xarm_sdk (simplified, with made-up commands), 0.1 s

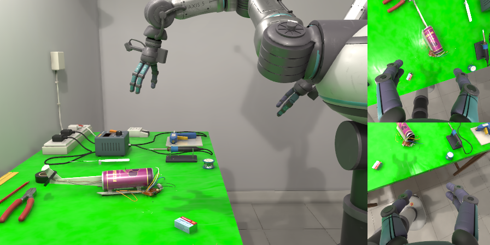R 249 118 229, 28 57 -77, 94 -31 11, 51, tips 0 -31 97, 8 31 97, -8 31 97. L 216 460 292, 12 23 -96, 92 -40 2, 76, tips 0 44 96, 8 -43 97, -8 -43 97. Camera -590 366 370, 98 0 -20, 0 -100 -1
right.set_servo_cartesian([248.8, 117.9, 229.4, 171.6, -38.5, 77.2])
right.set_gripper_position(519)
right.move_thumb(0.0, -31.2, 96.6)
right.move_index(7.6, 31.0, 97.0)
right.move_middle(-7.6, 31.0, 97.0)
left.set_servo_cartesian([216.3, 459.7, 291.7, 178.6, -15.2, 67.0])
left.set_gripper_position(774)
left.move_thumb(0.0, 44.1, 96.1)
left.move_index(7.6, -43.0, 96.5)
left.move_middle(-7.6, -43.0, 96.5)

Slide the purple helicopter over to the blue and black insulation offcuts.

right.set_servo_cartesian([242.0, 141.8, 220.8, 188.0, -46.4, 56.5])
right.set_gripper_position(596)
right.move_thumb(0.0, -35.2, 96.3)
right.move_index(7.6, 34.7, 96.6)
right.move_middle(-7.6, 34.7, 96.6)
left.set_servo_cartesian([234.4, 461.2, 285.5, 176.6, -17.3, 78.6])
left.set_gripper_position(779)
left.move_thumb(0.0, 44.3, 96.1)
left.move_index(7.6, -43.3, 96.4)
left.move_middle(-7.6, -43.3, 96.4)
